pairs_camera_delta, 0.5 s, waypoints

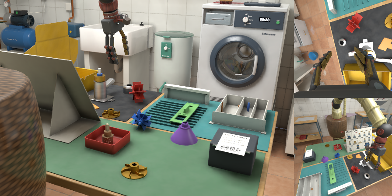R -120 -189 1419, 16 84 52, -54 51 -67, 84. Base. Camera 491, 2 -94 -34

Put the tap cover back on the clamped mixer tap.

position x=+22 y=+12 z=+22 rotation rx=-8.6 ry=-48.5 rz=-34.9 | base forward=+0 left=+0 turn_left=+0.0
